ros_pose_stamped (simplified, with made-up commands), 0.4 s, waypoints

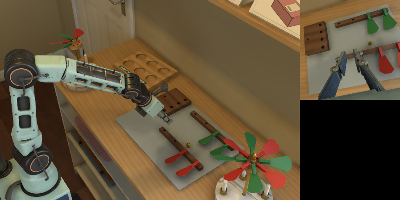R 532 -102 994, 53 1 -85, 2 -100 0, 22. Base. Camera -91 -937 2019, 41 62 -67, 83 -56 -2
pose: {position: {x: 0.5321, y: -0.1022, z: 0.9937}, orientation: {x: -0.960, y: -0.009, z: -0.278, w: 0.005}}
gripper: {position: 0.0220}
base: {forward: 0.0000, left: 0.0000, turn_left: 0.000}

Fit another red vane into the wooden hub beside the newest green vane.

pose: {position: {x: 0.5309, y: -0.2131, z: 0.9390}, orientation: {x: -0.961, y: -0.005, z: -0.278, w: 0.004}}
base: {forward: -0.0001, left: 0.0000, turn_left: 0.000}
